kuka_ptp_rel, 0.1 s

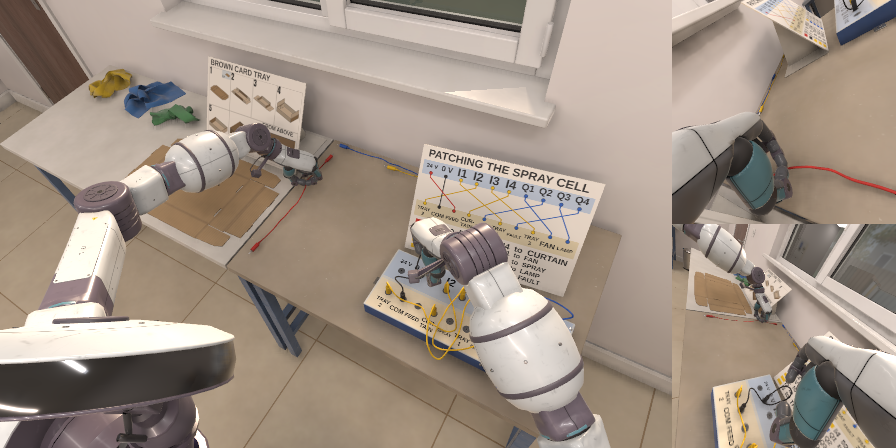R joints 73 40 -39 120 60 -78 14, 664 -67 229, 1 10 -100, 71 70 8, 20, tips 24 30 133, 25 86 135, 9 55 93. L joints 97 52 -83 61 111 -46 -62, 880 452 29, 11 9 -99, -60 80 0, 0, tips 25 -49 135, 28 -65 136, 9 -54 90. Torso joints 423. Base. Camera 165 -299 1084, 46 43 -78, 54 -83 -14

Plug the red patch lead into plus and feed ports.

R: PTP_REL {A1 -0.03, A2 0.02, A3 0.01, A4 -0.12, A5 0.01, A6 0.09, A7 -0.13}
R: GRIP(20.1)
L: PTP_REL {A1 1.60, A2 1.05, A3 -0.49, A4 2.35, A5 -1.01, A6 -0.59, A7 2.34}
L: SET_middle({middle_x 0.0, middle_y 0.0, middle_z -1.7})
